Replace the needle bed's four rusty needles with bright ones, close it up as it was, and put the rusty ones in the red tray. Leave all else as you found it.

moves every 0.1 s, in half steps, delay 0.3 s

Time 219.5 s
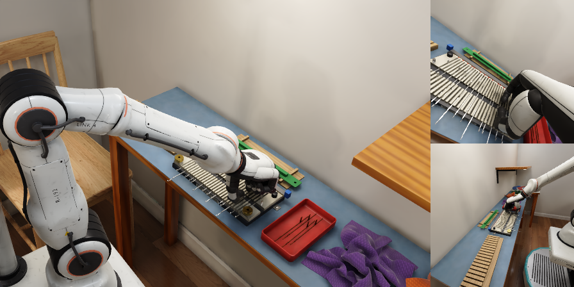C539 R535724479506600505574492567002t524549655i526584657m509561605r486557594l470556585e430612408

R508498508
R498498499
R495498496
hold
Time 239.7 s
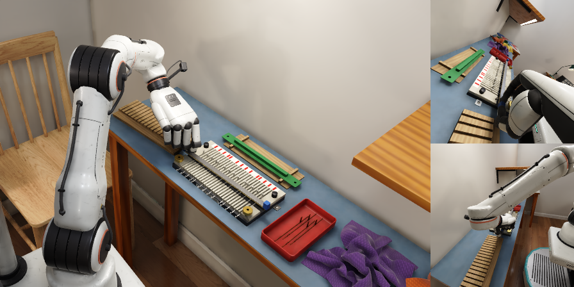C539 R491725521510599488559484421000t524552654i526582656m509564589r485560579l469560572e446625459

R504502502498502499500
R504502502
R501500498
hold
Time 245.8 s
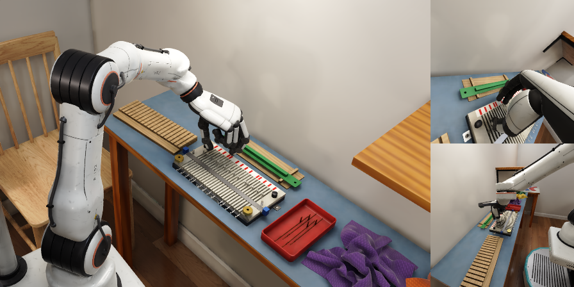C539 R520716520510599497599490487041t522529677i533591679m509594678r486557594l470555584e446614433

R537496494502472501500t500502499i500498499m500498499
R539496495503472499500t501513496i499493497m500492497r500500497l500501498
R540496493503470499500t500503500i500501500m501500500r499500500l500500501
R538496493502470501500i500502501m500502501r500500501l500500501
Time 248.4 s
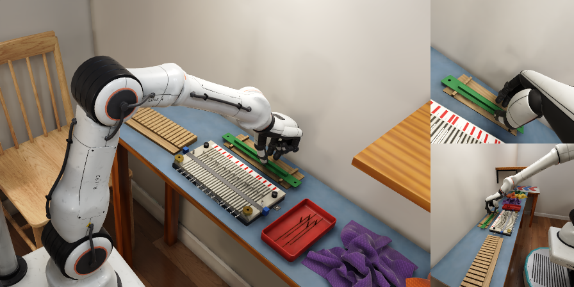C539 R554720517506600506572492569016t521547676i534585678m509585678r486557594l470555585e457614427

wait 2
Rt500503500i500496500m500497500
Rt500504500i500495500m500496500
Rt500504500i500495500m500496500
Rt500505500i500499500m500496500
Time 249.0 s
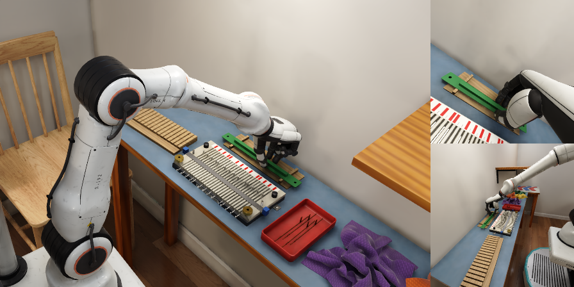C539 R554723516506600506572491569016t521548676i534585678m509585678r486557594l470555585e458615428

Rt500505500m501500500
Rt500502499i499497499m500499499
Rt501511496i498492497m500495497r500500497l501501498
Rt502519493i498488496m499490496r500500496l501501496
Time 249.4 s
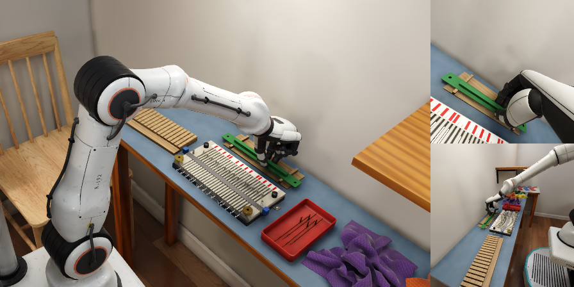C539 R554722516506600506572491569010t521550677i534582679m509582678r486557594l470555585e458615428

Rt503524491i497486495m499488495r500500496
Rr500500496l501501496
R500498500t503524491r500500496l501501496
R500492500r500500496
R501480498r500501496l500501497
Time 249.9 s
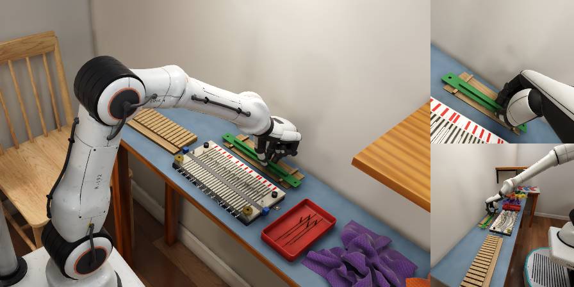C539 R554722516506600506572491569007t521552676i534580678m509580677r486557590l470556581e458615428

R499462497i498488496r500501496l500501497
R496450494502500501500
R485452485r499501496l500501497
R473460471
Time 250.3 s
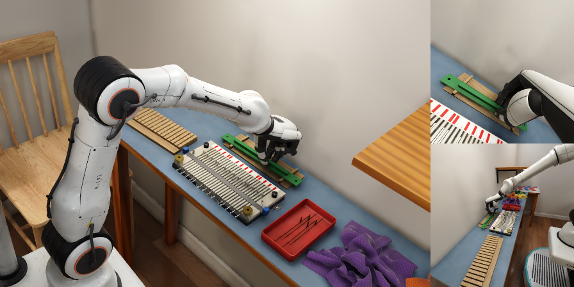C539 R554720517506600506572492569006t521552676i533580678m509580677r486557585l470558577e456614427

R456480455498500499500
R445496446496500498500r500502498l500501499
R440502441
R440502441496498498500
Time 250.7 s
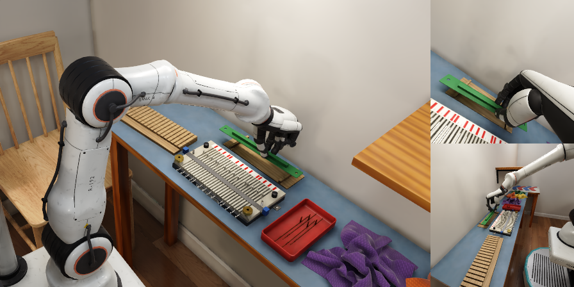C539 R550711512506600507572491569006t521552676i533579678m509580677r486558581l469559573e448612420

R440502441
R443502445496500500500
R452502451496500500500
R464502463
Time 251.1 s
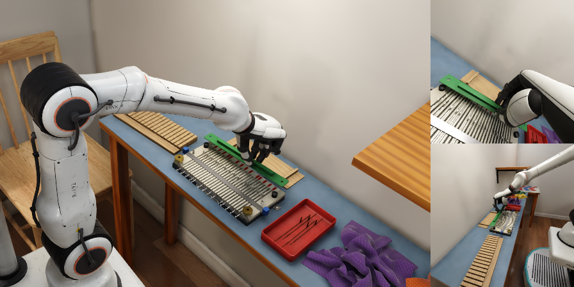C539 R536711500508600505571490570006t521552676i533579678m509580677r486560580l469560573e435612409

R480500480
hold
hold
hold
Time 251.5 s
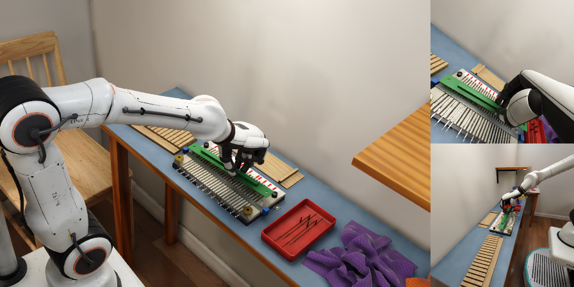C539 R527712491509600504571491570006t521552676i533579678m509580677r486560580l469560573e425613402

hold
R502506496500504500500
R503510497501508498500
R503512499501506498500
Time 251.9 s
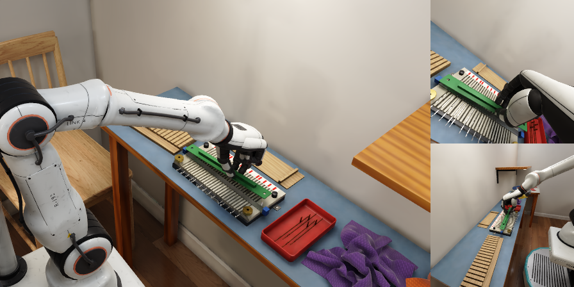C539 R527712491509600503571492570006t521552676i533579678m509580677r486560580l469560573e426613402

R500508500
R498506499
R497502501
R497500501
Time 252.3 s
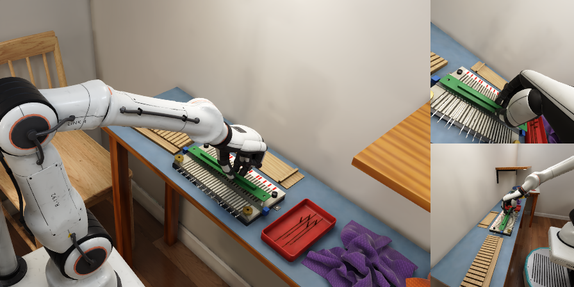C539 R527714491509600503574491567006t521552676i533579678m509580677r486560580l469560573e427613402

R497500501
R497500501
R499500502
R500502500
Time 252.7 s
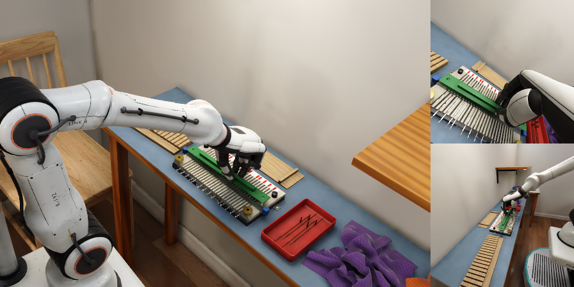C539 R527715491509600503574491567006t521552676i533579678m509580677r486560580l469560573e427613402

R500504500
R501506498
R502504496
R501502498
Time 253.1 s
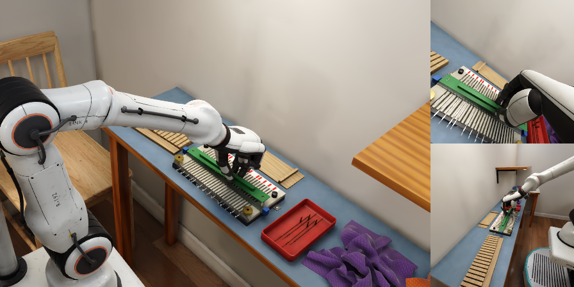C539 R527715491510599503574491567006t521552676i533579678m509580677r486560580l469560573e427613402

hold
hold
hold
R502502496504500502500
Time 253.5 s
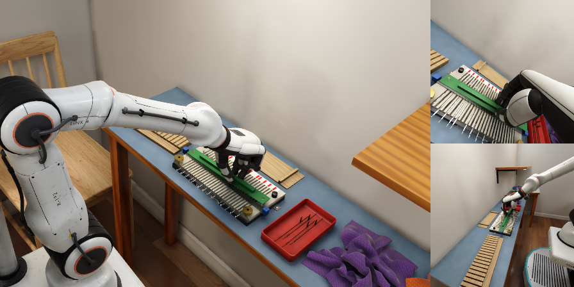C539 R527716491509600503574491567006t521552676i533579678m509580677r486560580l469560573e427613403

R504506495505500504500
R503508497
R503506499501500503500
R501504498
R498502499502500501500
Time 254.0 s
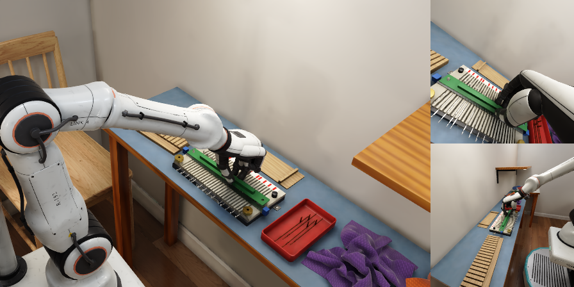C539 R527717491508600505574491567006t521552676i533579678m509580677r486560580l469560573e428613403

R497502501
R498502499502500501500
R501504498
R503506497503500503500
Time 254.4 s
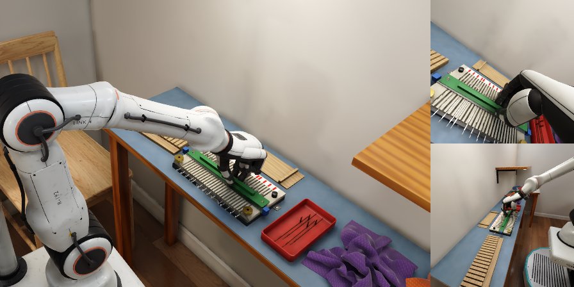C539 R527718491507600506574491567006t521552676i533579678m509580677r486560580l469560573e428612404

R501506498
R501504498504500502500
R501502498
R501502498t505524491i498489496r499501499
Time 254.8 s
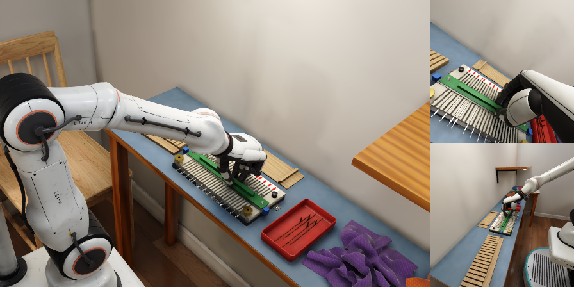C539 R527720491505600507574491567006t521552676i533579678m509580677r486560580l469560573e429612405

hold
hold
Rt502513496i499495498m499494498
Rt499500500i499500500m500499500r501500500
R499502497t500499500i500501500m500501500
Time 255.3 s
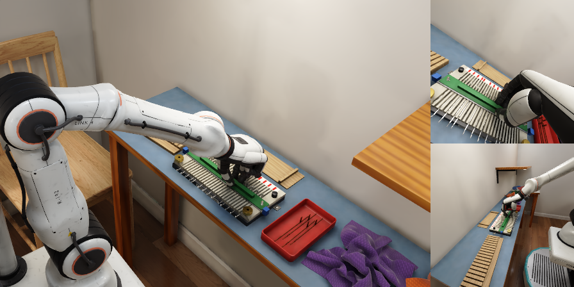C539 R527720491505600508574491567006t521552676i534579678m509580677r485560579l469560572e429612405

Rt500498500i500502500m500502500
Rt500498500i500502500m500503500
Ri500502500m500502500
Rt500498500m500502500r499500500
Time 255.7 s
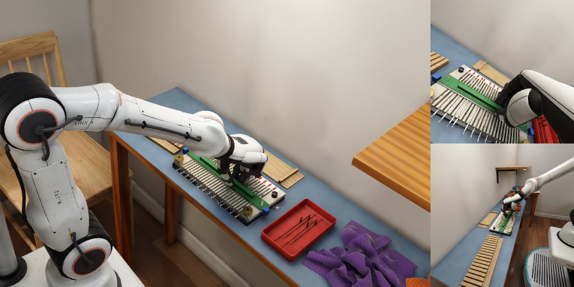C539 R527720491505600508574491567009t521551677i534581678m509581678r486560579l469560572e429612405

Ri500502500
hold
Rt500497500i500502500
R501494498
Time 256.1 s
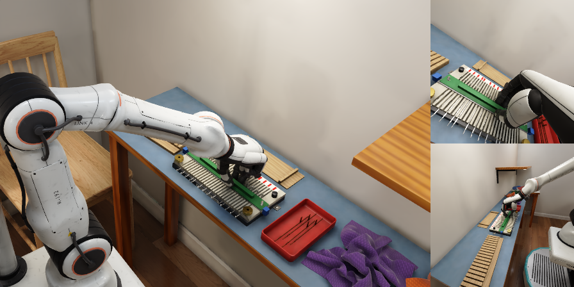C539 R527720491505600509574491567011t521550676i534582678m509583677r486560580l469560572e429612405

R501482498i500503501
R503476499t500499501
R501480498t500501500m500499500r500499501l500499501
R501490498m500500501r500500505l501497504
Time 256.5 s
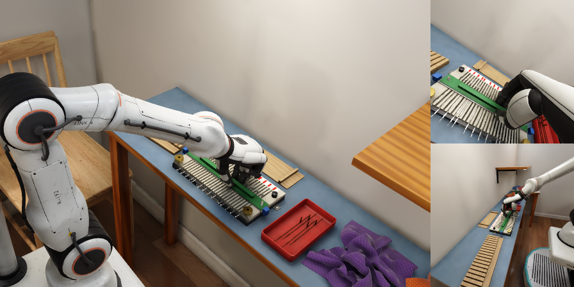C539 R527720490505600508574491567013t521549676i533583678m509584677r486560580l469560572e429612405

R500496500t501501500r500499505l502495506
Rr500498510l501499506
Ri500499500l500499503
Rr500499507l500500502
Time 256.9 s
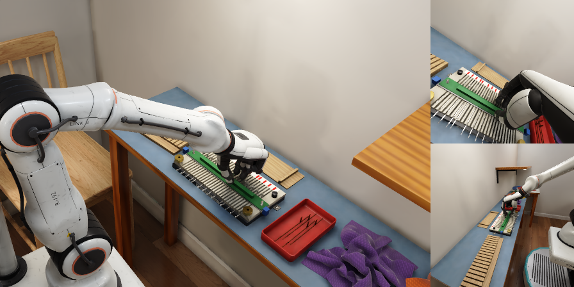C539 R527716490505600509574491566014t521548676i533585678m509584678r486559583l469558575e427613404

Rr500500503l500500502
Rr500500503l501500502
R500500500l501500502
Rl501500502
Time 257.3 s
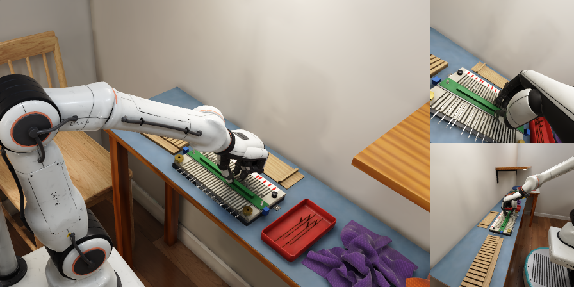C539 R527716490505600508574491566014t521549676i533584678m509584678r486557592l469556580e427613404

Rl500500502
Rl500500502
hold
R501498494499500502500t500497501i500503500m500503500
R510496467497496503500t500492501i500508500m500508500
R523492438495492502500t500493500
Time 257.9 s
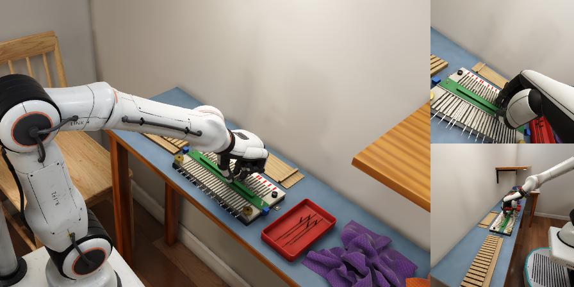C539 R527716491505600508574491566014t521548676i533584678m509584678r486557594l469556584e427613404

R531490409492488503500
R536488398489486504500
R530490411491488505500
R522492433492492503500
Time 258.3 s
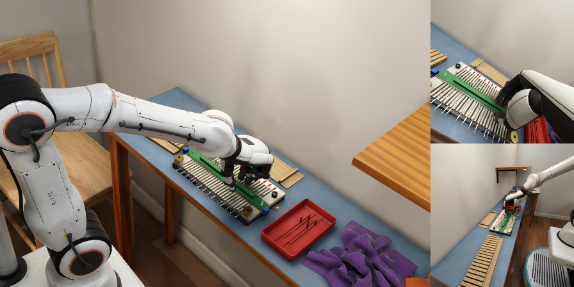C539 R531715478503600505570495571029t521542677i533592678m509592678r486557594l469556584e424613405

R512496464495496502500
hold
hold
hold
